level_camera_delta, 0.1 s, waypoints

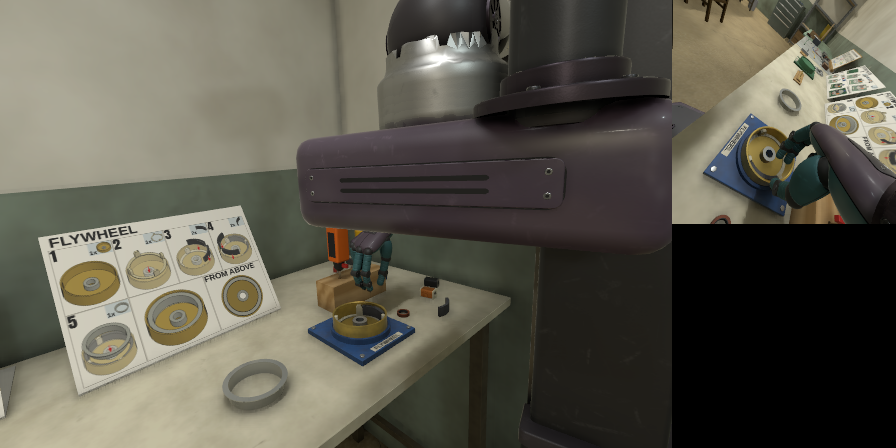R 66 272 678, -5 100 -1, -76 -5 -64, 27, tips 15 26 124, 23 68 125, 6 68 125, -10 40 62, -22 40 56. Base. Camera 374, -1 20 98, 100 7 0

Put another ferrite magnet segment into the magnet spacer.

R509471500500523499501t500499500i500501500m500501500r500500502l501500502 B500500500
